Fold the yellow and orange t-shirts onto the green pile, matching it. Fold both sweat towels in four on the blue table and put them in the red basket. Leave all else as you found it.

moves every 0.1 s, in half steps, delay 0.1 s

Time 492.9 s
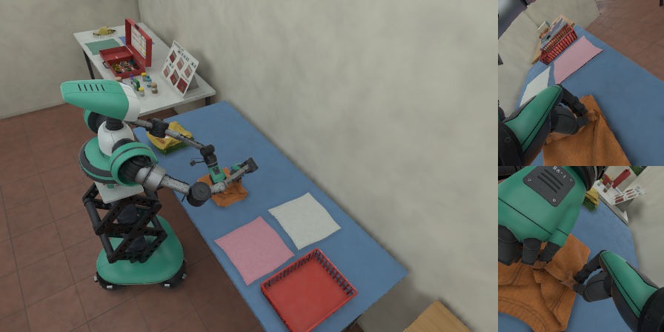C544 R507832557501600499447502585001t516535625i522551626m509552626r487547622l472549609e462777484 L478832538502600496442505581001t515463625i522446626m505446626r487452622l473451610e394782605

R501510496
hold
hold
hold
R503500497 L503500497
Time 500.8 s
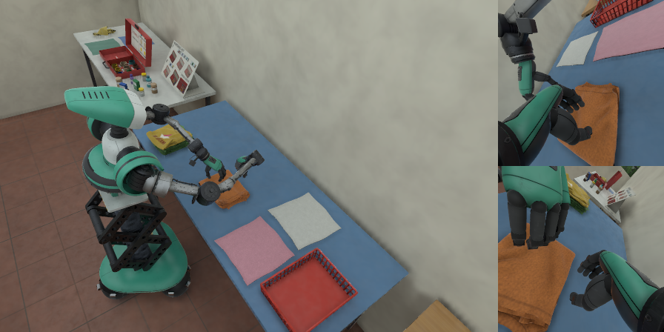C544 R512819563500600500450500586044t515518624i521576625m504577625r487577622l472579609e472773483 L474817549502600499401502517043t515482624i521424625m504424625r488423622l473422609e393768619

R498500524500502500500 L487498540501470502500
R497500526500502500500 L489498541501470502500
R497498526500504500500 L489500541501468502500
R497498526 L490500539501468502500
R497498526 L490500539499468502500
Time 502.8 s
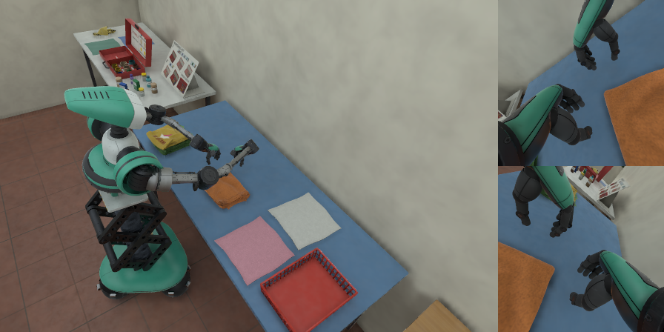C544 R508822588499600500457500590044t515518624i521576625m504577625r487577622l472579609e468770504 L470821587500600500438500422043t515482624i521424625m504424625r488423622l473422609e388773622

R493506517500504500500 L504510526500478500500
R493508517 L506510524502478501500
R493508517 L506510522502478499500e510498492
R494506515501502498500 L507508520501478498500
R496502509 L505504514500486500500
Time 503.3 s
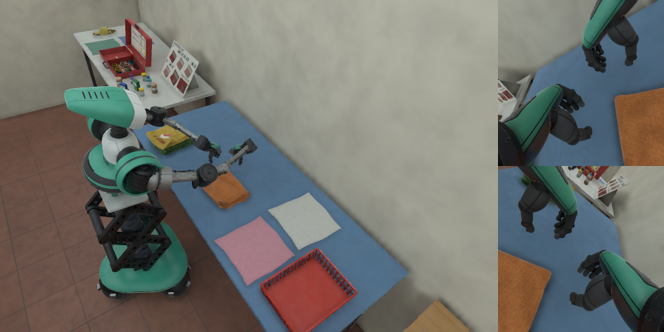C544 R506824592499600500459500591044t515518624i521576625m504577625r487577622l472579609e467771508 L472824593500600500454500411043t515482624i521424625m504424625r488423622l473422609e390773620

hold
R500500500
hold
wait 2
B499497503
B497491509
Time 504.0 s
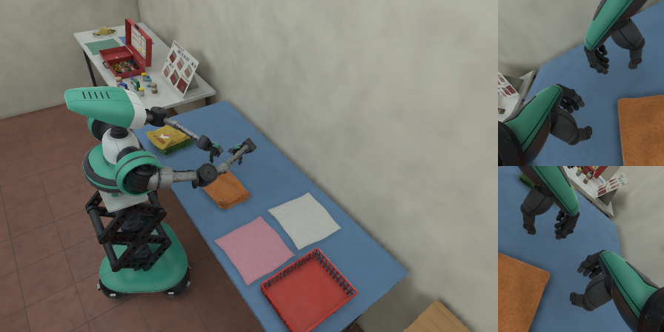C544 R506824593500600500460500591044t515518624i521576625m504577625r487577622l472579609e467771508 L472824593499600500457500410043t515482624i521424625m504424625r488423622l473422609e390774619

B495483516
B493477522
B491471528
B489465534
B488459539
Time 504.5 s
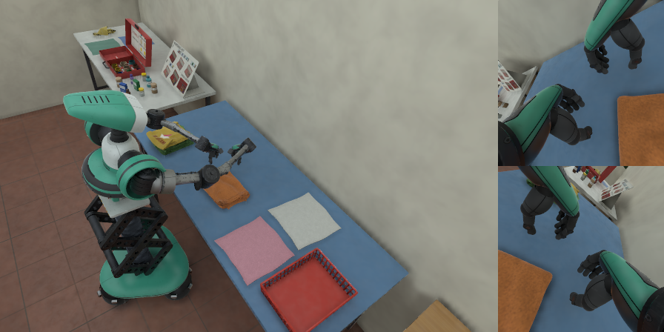C544 R504824592500600500453500588044t515518624i521576625m504577625r487577622l472579609e471771504 L470824590500600500463500407043t515482624i521424625m504424625r488423622l473422609e385774609

B487454543
B486450547
B484447551
B484445553
B484443554
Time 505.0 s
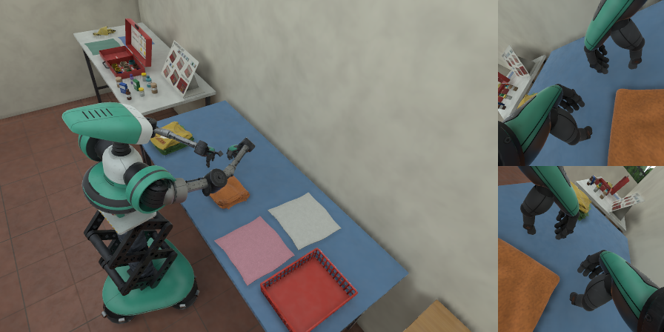C544 R499824590500600500439500579044t515518624i521576625m504577625r487577622l472579609e481771497 L465824582499600500479500402043t515482624i521424625m504424625r488423622l473422609e379774586

B484442554
B484443554
B484444553
B485446551
B485450548
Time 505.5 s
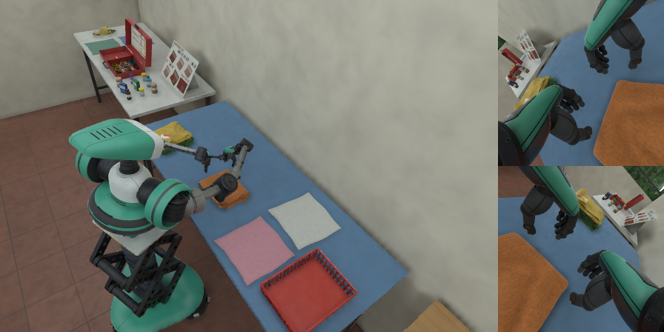C544 R494824586500600500425500567044t515518624i521576625m504577625r487577622l472579609e494771492 L462824572500600500498500400043t515482624i521424625m504424625r488423622l473422609e377774560

B487454545
B488458541
B489463535
B490469529
L498500501 B492476523
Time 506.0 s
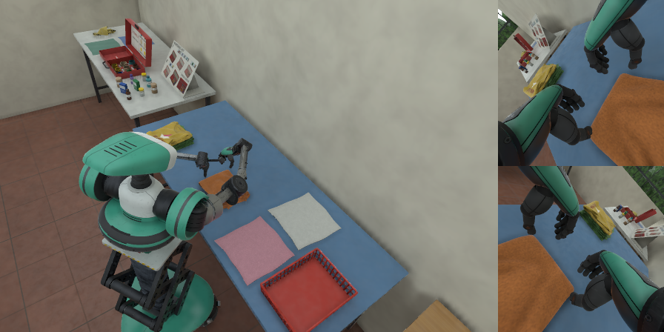C544 R490824582500600500417500555044t515518624i521576625m504577625r487577622l472579609e503771489 L461824564499600500512500401043t515482624i521424625m504424625r488423622l473422609e378774541

B495482517
B497489510
hold
hold
hold
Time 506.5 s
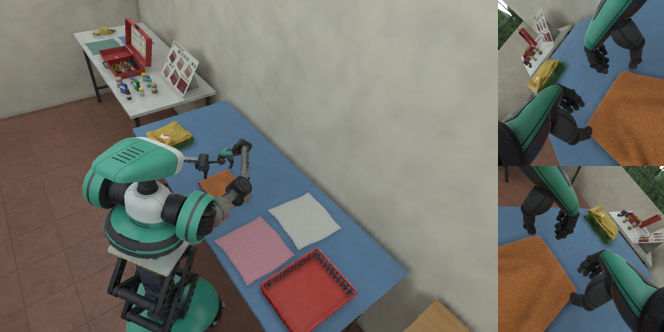C544 R489824581500600500414500551044t515518624i521576625m504577625r487577622l472579609e506771489 L461824562499600500516500401043t515482624i521424625m504424625r488423622l473422609e379774536

hold
hold
R500508500 L500508500
R499516502 L499518502
R498524501498500499500 L498524501498500499500
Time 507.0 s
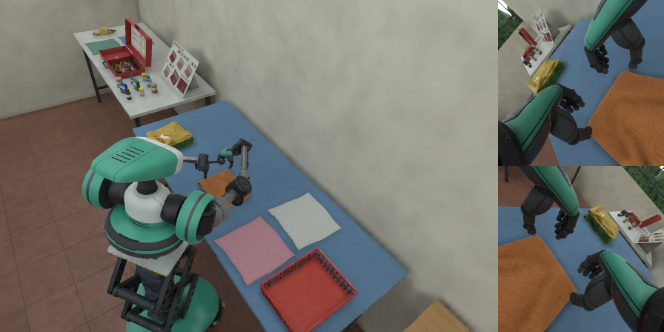C544 R489825581500600500414500552044t515518624i521576625m504577625r487577622l472579609e505771490 L461825562499600500516500401043t515482624i521424625m504424625r488423622l473422609e379774536

R498524501 L498524501
R498526501499500498500 L497526503499500498500
R497528503 L497528503
R497530503 L499530502499502498500
R497528503498500499500 L498530501
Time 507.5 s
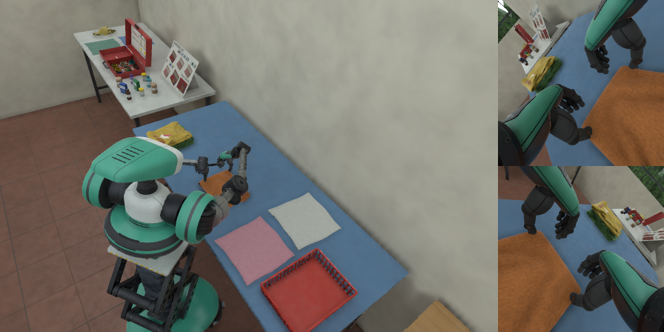C544 R489832582501600499414501551044t515518624i521576625m504577625r487577622l472579609e500771492 L460832563501600499516498401043t515482624i521424625m504424625r488423622l473422609e378777535

R497526503 L498530501
R497524503 L497526503
R499522502499500498500 L499522502499500498500
R500516500 L499520502
L498512501
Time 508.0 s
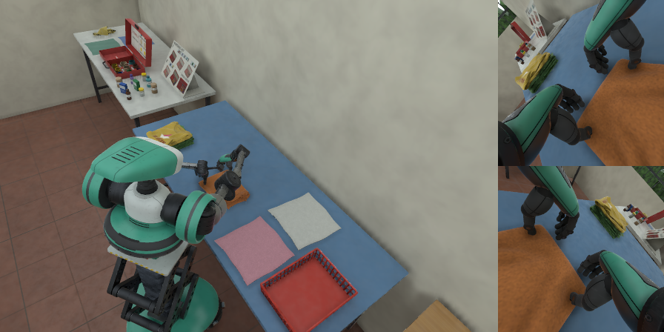C544 R488838582501600497414503551044t515518624i521576625m504577625r487577622l472579609e490767497 L460839563502600497516497401043t515482624i521424625m504424625r488423622l473422609e378780534

hold
L501500498
R500500500
hold
L500498500
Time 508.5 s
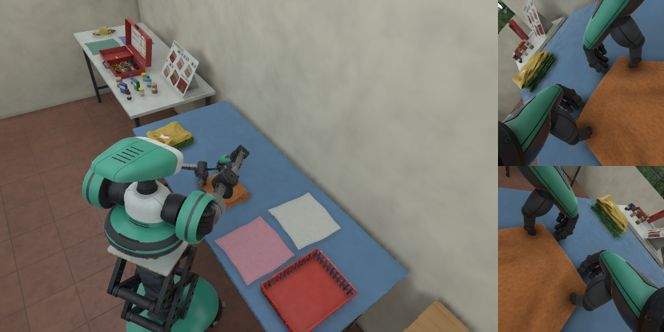C544 R488839582502600497414503551044t515518624i521576625m504577625r487577622l472579609e490767497 L460840563502600497516497401043t515482624i521424625m504424625r488423622l473422609e377780533

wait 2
R500500500 L500500500
R500502500 L500504500
R499506498 L500506500
R499506498 L500508500
hold
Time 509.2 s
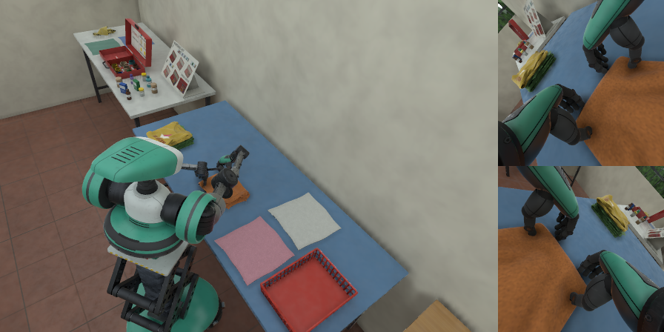C544 R488840582502600497414503551044t515518624i521576625m504577625r487577622l472579609e490768497 L460841564502600497516497401043t515482624i521424625m504424625r488423622l473422609e378781533

hold
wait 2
Rt500504500i500497500m500496500r500496500l500497500 Lt500496500i500504500m500504500r500505500l500504500
R500502500t500505500i500496500m500495500r500494500l500496500 Lt500495500i500505500m500505500r500506500l500505500
R501504498t500505500i500496500m500495500l500495500 Li500505500m500505500r500506500l500505500
R501506498t500504500i500496500m500495500r500494500l500495500 L498502499t500496500i500505500m500505500r500506500l500505500
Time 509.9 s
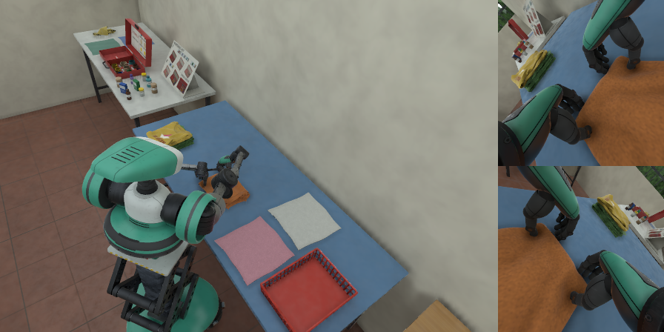C544 R488841582502600497414503551037t515521624i521573625m504572625r487572622l472576609e490768497 L460841564502600497516497401036t515479624i521428625m504428625r488428622l473426609e378781533

R501506498t500504500i500496500m500495500r500494500l500495500 Lt500496500i500505500m500505500r500506500l500505500
Rt500504500i500496500m500495500r500494500l501495500 L500504500t500496500i500505500m500505500r500506500l500505500
R500504500t500504500i500496500m500495500r500494500l501495500 L500504500t500495500i500505500m500505500r500506500l500505500
Rt500505500i500496500m500495500r500494500l500495500 L500504500t500495500i500506500m500505500r500506500l500505500
Rt500505500i500496500m500495500r500494500l500495500 L500504500t500494500i500506500m500505500r500506500l500505500
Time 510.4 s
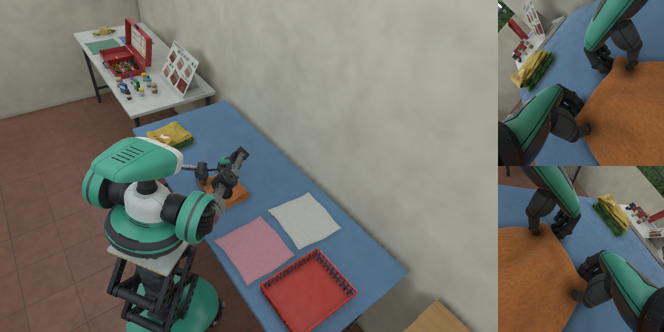C544 R488841581502600497414503552026t515525625i521567625m504565625r487563622l473568609e490768497 L460841563502600497516497401025t515476625i521435626m504436625r488438622l473434609e378781533

Rt500506500i500496500m500495500r500494500l500495500 Lt500494500i500506500m500505500r500506500l500505500
Rt500506500i500496500m500495500r500494500l500494500 L500506500t500493500i500507500m500505500r500506499l500505500
Rt500507499i500495500m500494500r500494500l500494500 Lt500492499i500507499m500505500r500506499l500505500
Rt500508499i500495500m500494500r500494499l500494500 Lt500496499i500508499m500505500r500506500l500505500
Rt500508500i500495500m500494500r500494499l500494500 Li500508499m500505500l500505500
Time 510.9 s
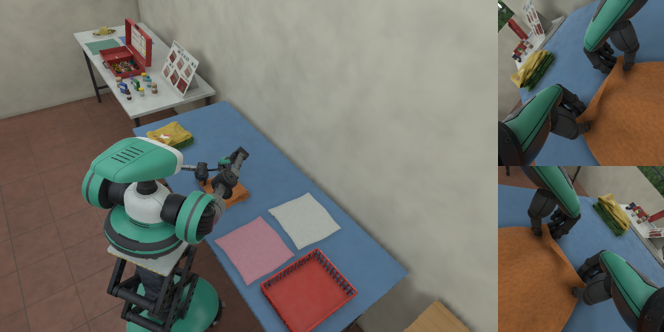C544 R488841581502600497414503552014t515530625i521561626m504556626r487553622l472558609e490768497 L460841563502600497516497401012t515471625i522444626m504444626r488448622l473443609e378781533

Rt500507499i500494499m500493499r500494500l500494500 Lm500505500r500505500l500505500
Rt500502499i500493500m500493499l500494500 Li499508498m500506499l500505500
Ri500493500m501493499l501495500 Lm500506499l500505500
Ri500493499 Lt500493499i499504499m500501499
Ri500491498 Lt502477493i499512495m501505497
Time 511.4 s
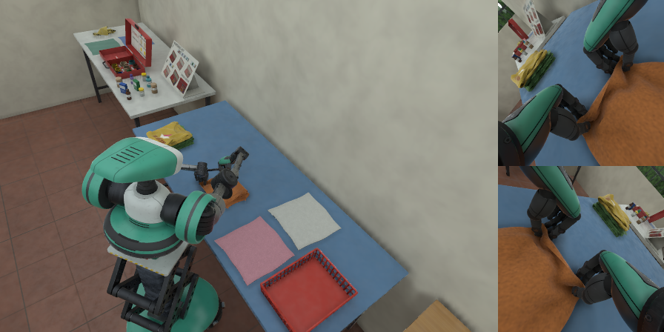C544 R488841582502600497414503551009t515529625i521556627m504551627r487547622l472550610e490768497 L460841564502600497516497401008t515473625i521449626m504450626r488453622l472450609e378781533

Rt500508498i500494498 Lt504463485i498520491m501509495
Rt501524493i499488495m500493496 Lt505459479i497523488m501511494
Rt503538484i498481491m501489493
Rt505544478i497478489m501486492 Lt506461480i497524488m501512494
Lt506461480m501513494
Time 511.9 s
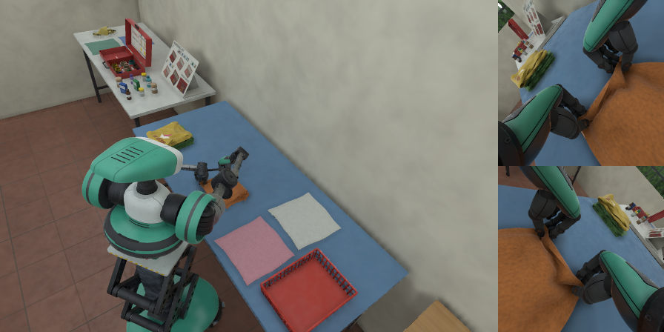C544 R488841582502600497414503551004t516533625i520552626m507550626r487547622l473549610e490768497 L460842563502600497516497401002t515466624i521449626m504449625r488453622l473451609e378781533

Lt506460480i497525487
Ri498477488 L498506499i496525487m502514493
Rt505541478i497476488 Lt506459479
hold
hold
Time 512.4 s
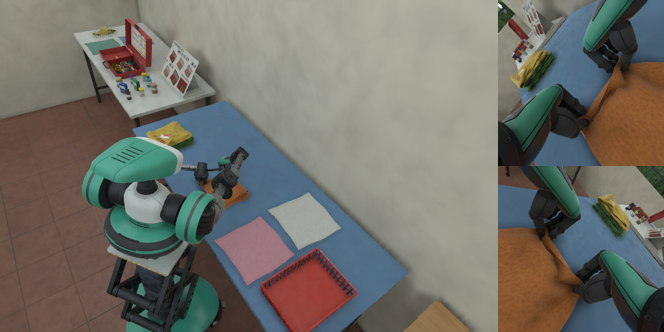C544 R488841582502600498414503551003t516534624i522552626m505550627r487548622l473549610e490768497 L460842563502600497516497401002t515466624i522449626m503450626r488453622l473451609e378781533

hold
L500508500
hold
L500506500
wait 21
R503482503501502502500e545524477 L501482496501502502500
R506462502503502503500 L502460494505502505500
R508452494505502503500 L506450493507502506500
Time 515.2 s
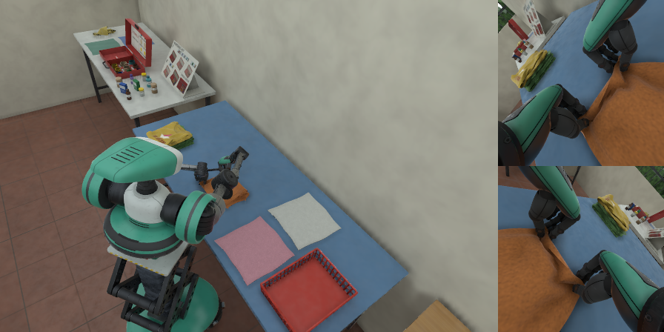C544 R488839582501600498415502552003t516534624i522552626m505550627r487548622l473549610e497772493 L460839563501600498515498401002t515466624i522449626m503450626r488453622l473451609e378780534

R506450493507500506500 L506450493507500504500
R504450491507500506500 L504452493505500503500
R504450493507500504500 L504450493505500503500
R506450491507500504500 L506452491505500505500m502515492
R509450490507500506500 L509450490507500506500e515476506
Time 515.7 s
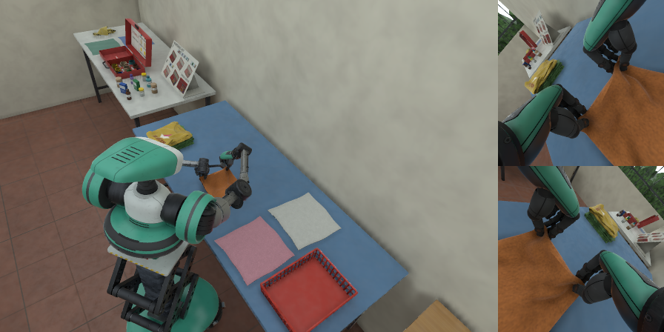C544 R489827581498600504415496552002t516534624i522552626m505551627r487548622l473549610e509775486 L461827562498600503515504401002t515466624i522449626m503449626r488453622l473451609e380776535

R511446489507500506500 L509448490507500504500e517472507
R511444489507500506500 L509446488507500504500
R511442489507502506500 L509444488507502506500
R511442489507502506500 L511442490507502506500
R513440491507500504500 L510440492509500506500
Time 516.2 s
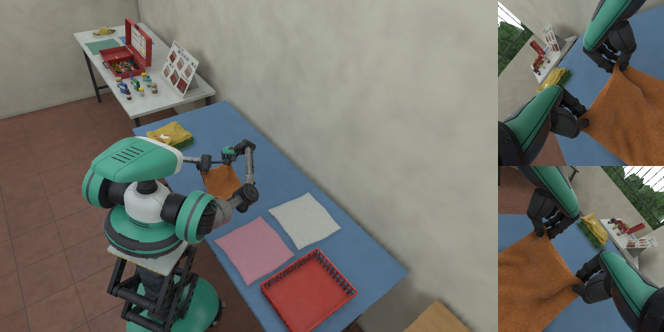C544 R492813578493599510416489553002t516534624i522552626m505551627r487548622l473549610e516774480 L463813560493599510514511402002t515466624i522449626m505449627r488453622l473451609e385770536

R512438493509500504500 L510438492509500506500e523458508
R510432494511502507500e524486486 L510434494511502507500e520434511
R511428497510504509500e523484485 L509428498511504507500e518420511
R513424497511506507500e521482485 L510422501513506507500e515412506
R514426495513508507500e521488485 L508422502513508507500e514410504
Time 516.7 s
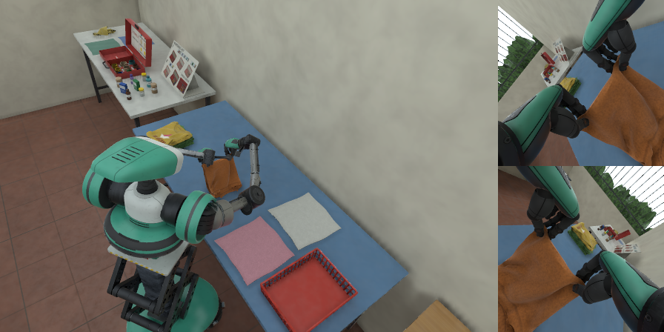C544 R494796577488597519417480553002t516534624i522552626m505551627r487548622l473549610e522771476 L466796559488597519511520403002t515466624i522449626m505449627r488453622l473451609e390753538

R516424496513510507500 L509424504513510507500e509410498
R516430496513510507500 L509430506511510507500e508418494
R515440500513512507500t505541479 L508440510511512507500e500436494
R514454502511514507500m500484491 L507450514509514504500
R511460505509516504500 L502458523509516504500
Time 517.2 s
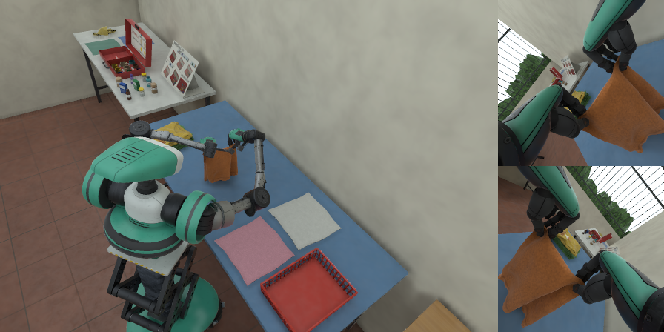C544 R498779577484594531424469557002t516535624i522553626m505551627r487548622l473549610e527768472 L468779561484594530500531405001t516465624i522449626m505449627r488453622l473451609e391735538

R508464510508518502500i497475488 L498464531507518504500
R504466516508520502500t505541478 L494466538508522502500
R503470519508522502500i497474487 L493470544508524502500
R501474521506524502500 L491472549508524502500
R498476522506526502500 L491476551506524502500
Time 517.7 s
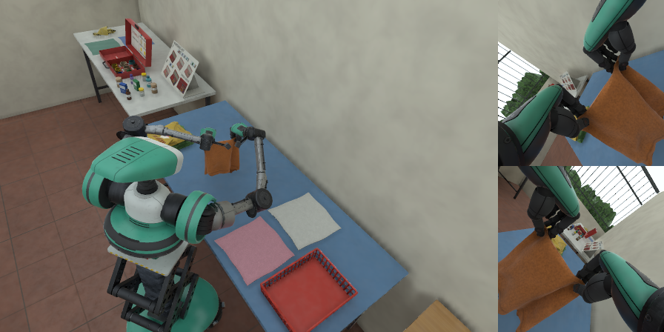C544 R500770581488591539436463567002t515535624i521553626m503551627r487548622l473549610e528767471 L468770570488591539483537409001t516465624i522449626m505449627r488453622l473451609e382732539

R496480522506526502500 L489480551506526500500
R496482522506524502500 L489484551506526500500
R497484520506524500500 L492488547504524499500
R495488517506522500500 L492490545504522499500
R495492517504522499500 L493490544504522499500
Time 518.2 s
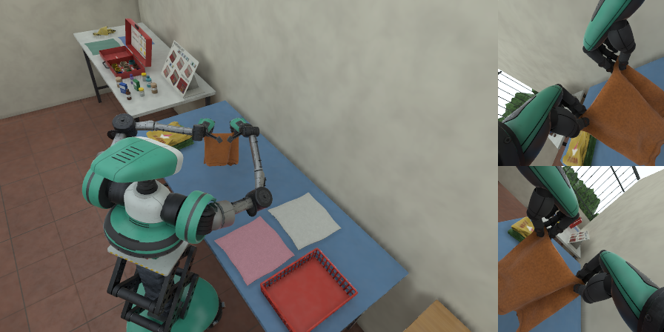C544 R499766586497589545452459578002t514535624i521553626m503551627r487548622l473549610e528766472 L466766583496589545464541416001t517465624i522448626m505449627r488453622l473451609e371732541

R493492517504522501500 L493492542504522499500
R493492517502520499500 L493494542502520499500
R492492516502520499500 L493494542502520499500
R492492516502520499500 L493494542502520499500
R492494514504520499500 L492496539502520499500
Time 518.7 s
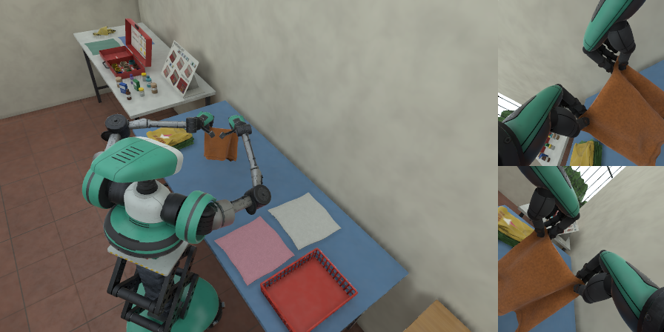C544 R498764591505588547467457584002t514535624i521553626m503551627r487548623l473549610e526765475 L465764594505588547449543425001t517465624i522448626m505449627r488453622l473451609e364734541

R492496514502518499500e493494513 L492496539502518499500
R492496514502518501500 L494496538502518499500
R492496516502518501500 L494498538502518499500
R490496516502518499500 L494498538501518498500
R490498516501518498500 L493500535501518498500e488502499
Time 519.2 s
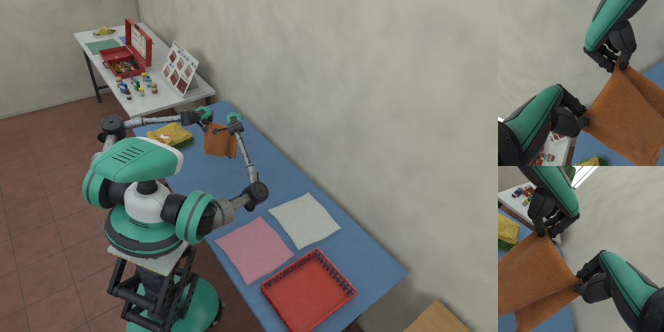C544 R496763596514587547482455588002t513535624i521553626m503551627r487548623l473549610e523764479 L464763604514587547437545436001t517464624i522448626m505449627r488453622l473451609e360736541

R488498513502516499500 L493500533501516498500e490496497
R494498509502512501500 L494500523502510501500e494498498
L497500510
L500502500500502500500
hold
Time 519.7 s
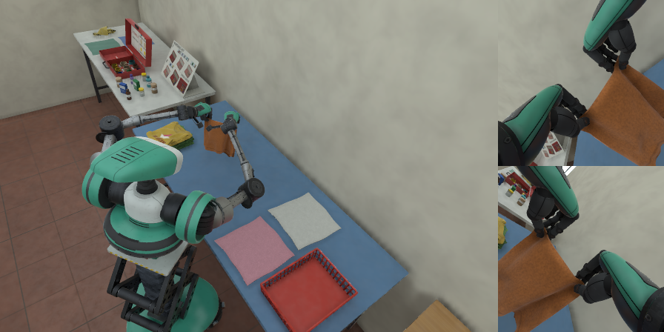C544 R495763598517587547489455588002t513535624i521552626m503551627r487549623l473549610e520764481 L463763609517587547432545442001t517464624i522448626m505449627r488453622l473451609e359736541

R501498498
hold
hold
hold
R501498498 L498500499
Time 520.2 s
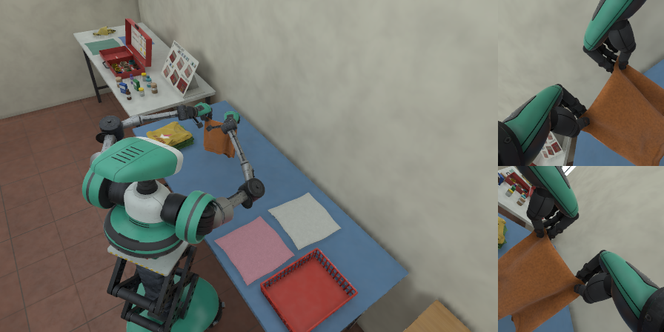C544 R495763598517587547489455588002t513535624i521552626m503551627r487549623l473549610e520764481 L463763609518587547432545442001t517464624i522448626m505449627r488453622l473451609e359736541

hold
hold
hold
hold
hold
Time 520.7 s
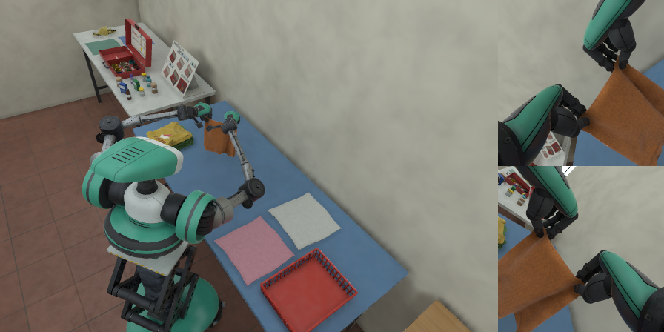C544 R495763597517587547489455588002t513535624i521552626m503551627r487549623l473549610e520764481 L463763609518587547432545442001t517464624i522448626m505449627r488453622l473451609e358736541

hold
hold
hold
hold
hold
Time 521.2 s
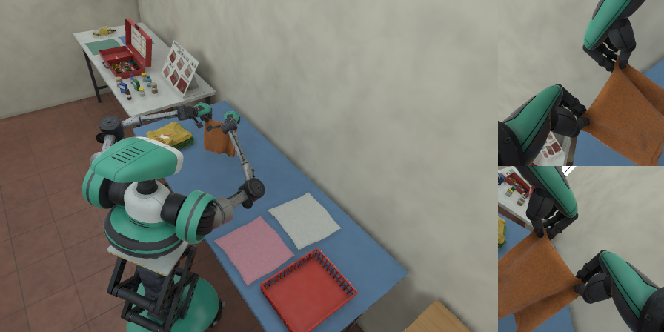C544 R495763597517587547489455588002t513535624i521552626m503551627r487549623l473549610e520764481 L463763609518587547432545442001t517464624i522448626m505449627r488453622l473451609e358736541

hold
hold
hold
hold
hold
hold
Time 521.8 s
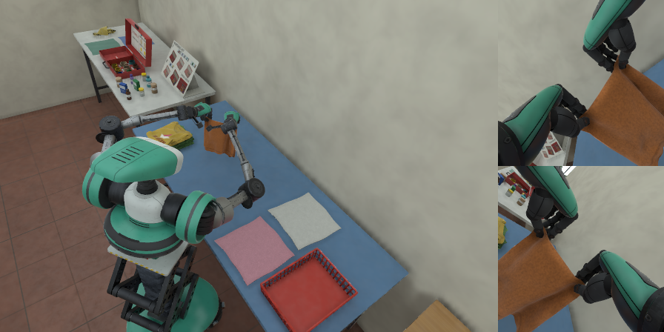C544 R495763597517587547489455588002t513535624i521552626m503551627r487549623l473549610e520764481 L463763609518587547432545442001t517464624i522448626m505449627r488453622l473451609e358736541

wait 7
B501504499
B502510496
L498500501 B502517493
B503524491
B505530488
B506536485
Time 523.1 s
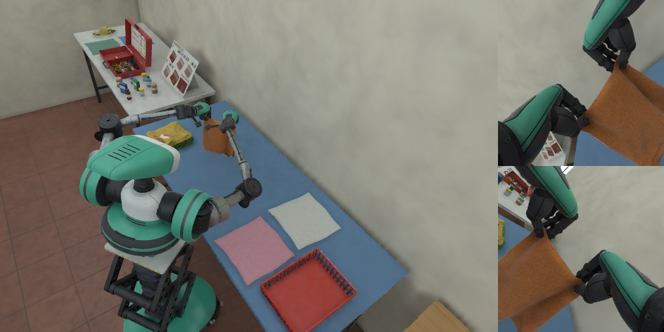C544 R491762600519587546491454589002t513535624i521552626m503551627r487549623l473549610e513764483 L459763612519587546431545444001t517464624i522448626m505449627r488453622l473451609e353736547

B507542483
B508548481
R496498501 B509553479
B509558477
B510562475
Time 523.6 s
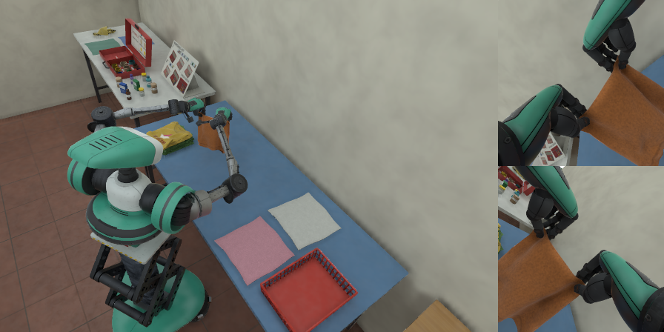C544 R481763607521587545497454589002t513535624i521552626m503551627r487549623l473549610e494764490 L451763621522587545427545448001t518464624i522448626m505449627r488453622l473451609e339736564

B511566473
B512569472
Rr501498499 B513572471
B513574470
B513576469
